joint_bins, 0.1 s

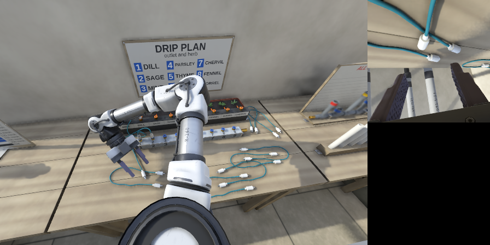R joints 21 104 -109 110 -49 106 -138, 515 125 63, -57 -51 -64, 66 -75 0, 58. Torso joints 581. Base. Head -9 46. Camera 249 -12 574, 68 -11 -72, -15 -99 0

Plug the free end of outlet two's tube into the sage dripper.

134 127 128 129 130 120 137 42 128 128 128 128 128 128
